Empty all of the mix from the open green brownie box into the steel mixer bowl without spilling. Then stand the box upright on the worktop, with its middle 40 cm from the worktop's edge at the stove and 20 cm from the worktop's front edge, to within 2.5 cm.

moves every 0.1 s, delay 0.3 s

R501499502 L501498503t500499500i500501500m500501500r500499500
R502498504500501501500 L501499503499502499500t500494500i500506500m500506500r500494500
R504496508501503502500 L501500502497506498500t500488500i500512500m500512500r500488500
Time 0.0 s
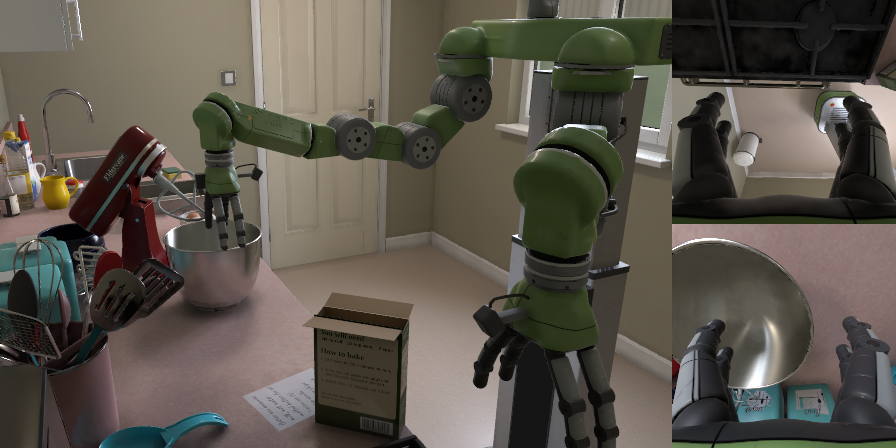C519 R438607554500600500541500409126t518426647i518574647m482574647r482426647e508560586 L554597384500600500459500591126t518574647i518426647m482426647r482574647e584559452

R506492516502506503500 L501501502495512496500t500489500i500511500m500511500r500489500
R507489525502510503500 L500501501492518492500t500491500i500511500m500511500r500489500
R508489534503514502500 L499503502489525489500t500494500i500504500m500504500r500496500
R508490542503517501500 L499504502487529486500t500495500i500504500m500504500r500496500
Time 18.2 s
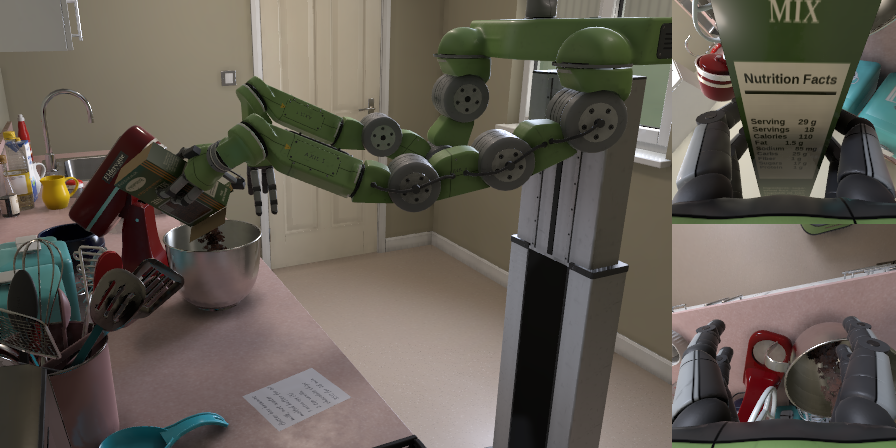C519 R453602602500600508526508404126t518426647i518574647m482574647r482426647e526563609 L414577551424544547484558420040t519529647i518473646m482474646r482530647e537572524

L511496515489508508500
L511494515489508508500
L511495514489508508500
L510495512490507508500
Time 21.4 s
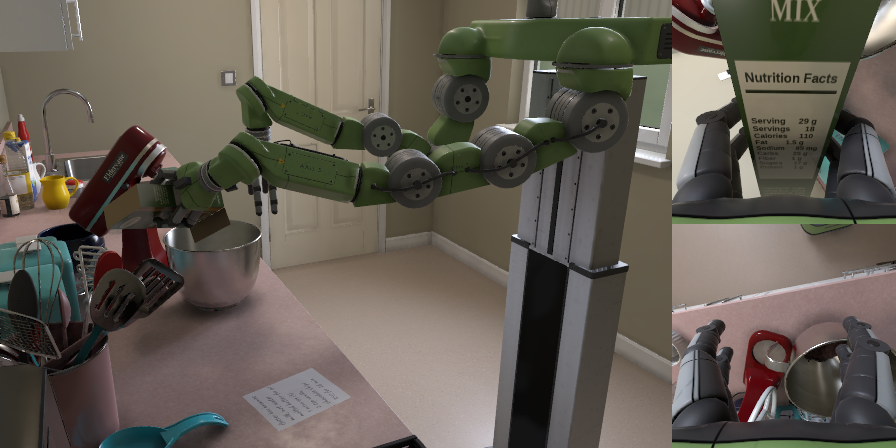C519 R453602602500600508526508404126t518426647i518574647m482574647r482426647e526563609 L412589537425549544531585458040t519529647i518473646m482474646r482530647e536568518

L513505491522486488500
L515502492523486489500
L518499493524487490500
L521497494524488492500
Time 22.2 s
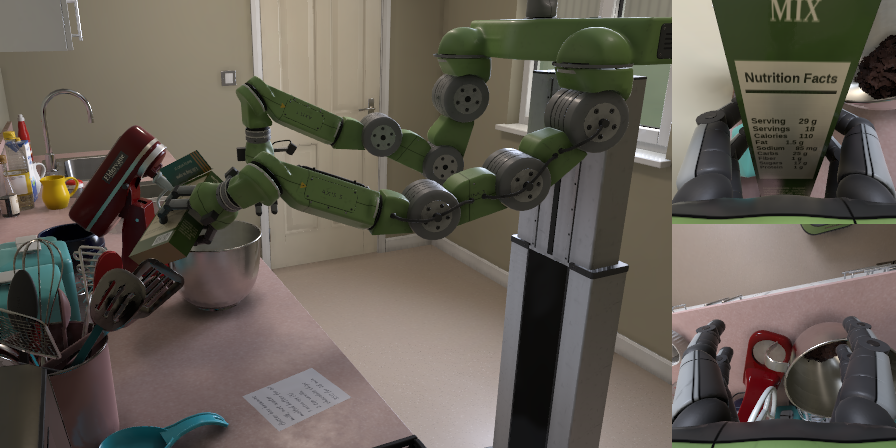C519 R453602602500600508526507404126t518426647i518574647m482574647r482426647e526563609 L424593530423544547561571534040t518529647i518473646m482474646r482530647e546584514

L525505487528494496500
L525513484528495496500
L524525479528496496500
L522538475527497496500
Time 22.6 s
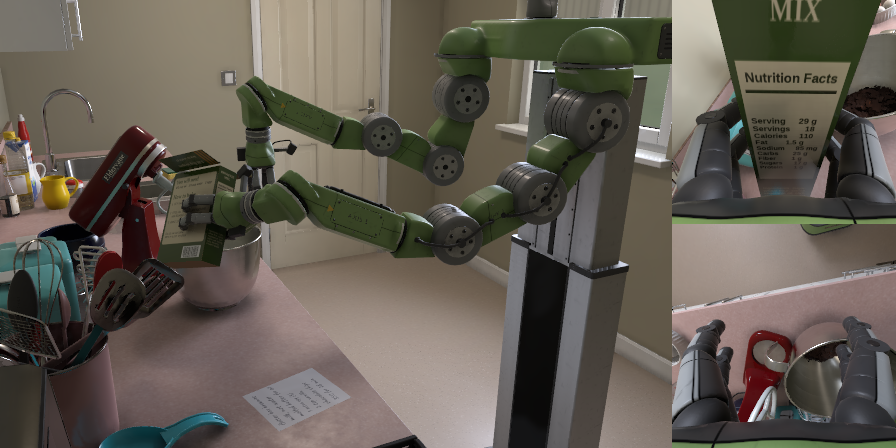C519 R453602602500600508526507404126t518426647i518574647m482574647r482426647e526563609 L434592526420530552560545566040t518529647i518473646m482474646r482530647e557596511

L519549475523499497500
L515556478518500497500
L509555485512500497500
L505551493506500498500
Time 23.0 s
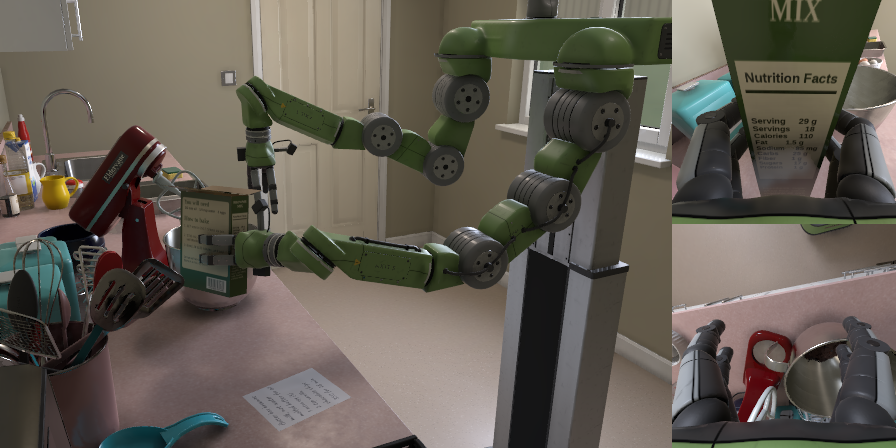C519 R453602602500600508526508404126t518426647i518574647m482574647r482426647e526563609 L442605517419515556558515580040t518529647i518473646m482474646r482530647e565603509

L503538498502500499500e493499496
L502524500
L502513500
L502506500
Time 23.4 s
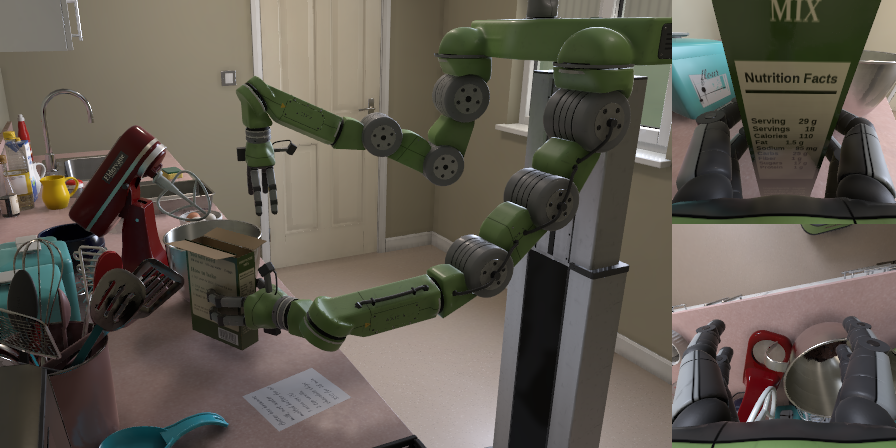C519 R453602602500600508526508404126t518426647i518574647m482574647r482426647e526563609 L446629512419508558559500581040t518529647i518473646m482474646r482530647e566606505

L502502500
hold
hold
hold
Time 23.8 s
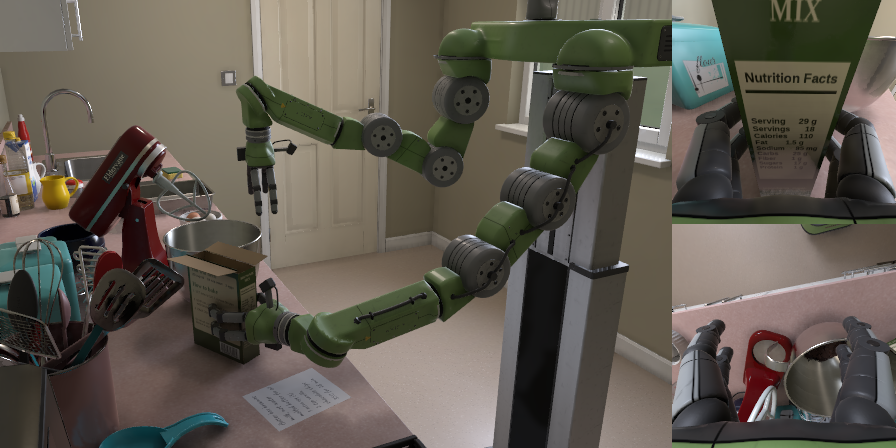C519 R453602602500600508526508404126t518426647i518574647m482574647r482426647e526563609 L446633512419508558559501581040t518529647i518473646m482474646r482530647e565606504

hold
L501500501
hold
L501500501
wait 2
Lt500493499i500509498m500509498r500491498
Lt499500500i500501500m500501500r500499500
Lt500501500i500499500m500499500r500501500
Lt500501500i500499500m500499500r500501500
Lt500502500i500498500m500498500r500502500
Lt500502500i500498500m500498500r500502500
Lt500508500i500490500m500489500r500508500
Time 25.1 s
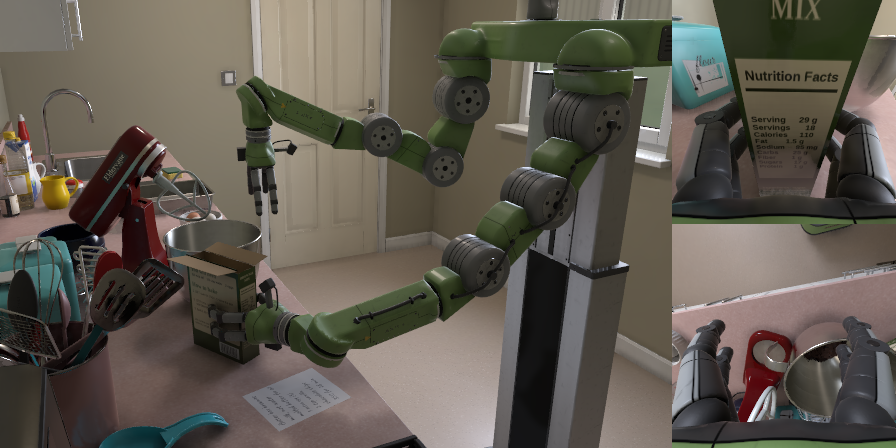C519 R453602602500600508526508404126t518426647i518574647m482574647r482426647e526563609 L446634512419509558559501581044t518531647i518471646m482471647r482532647e565605504

Lt500506500i500491500m500490500r500506500
Lm500493500
hold
L503498499t500504500i500495500m500495500r500505500
